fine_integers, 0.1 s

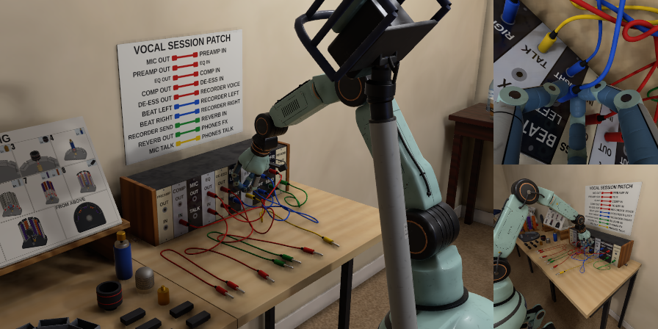R 589 -28 106, 46 -1 -89, -21 97 -12, 7, tips 0 -17 145, 8 6 144, -4 5 143. Base. Camera -597 1187 782, 65 -68 -33, -72 -69 0
58903,-2828,10631,-3175,26437,-876,662,0,-1732,14496,841,584,14417,-380,512,14326,0,0,0

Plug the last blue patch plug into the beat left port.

59522,-2805,10631,-3176,26432,-868,427,0,254,13409,-1204,-815,12815,1278,-1033,12864,9,3,1
